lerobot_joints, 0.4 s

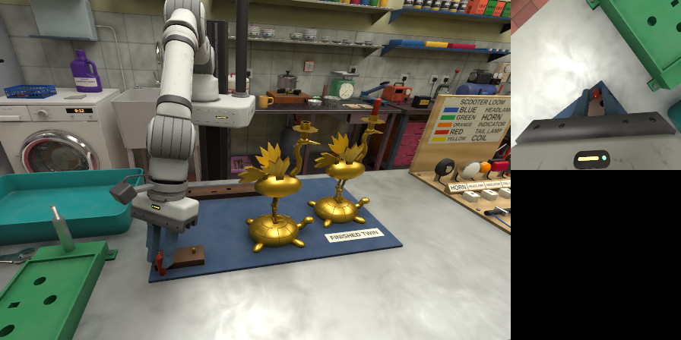R joints -13 70 57 -14 38 -142, 812 146 51, 29 -8 -95, -26 -97 0, 24. Torso joints 587. Camera 1118 340 408, -89 -7 -45, -11 99 5
{"j1.pos": -13.4, "j2.pos": 70.1, "j3.pos": 57.1, "j4.pos": -13.6, "j5.pos": 38.2, "j6.pos": -141.9, "grip.pos": 22, "t1.pos": 586.7}

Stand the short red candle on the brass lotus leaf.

{"j1.pos": -13.4, "j2.pos": 70.1, "j3.pos": 57.0, "j4.pos": -13.6, "j5.pos": 38.3, "j6.pos": -142.0, "grip.pos": 12, "t1.pos": 586.7}
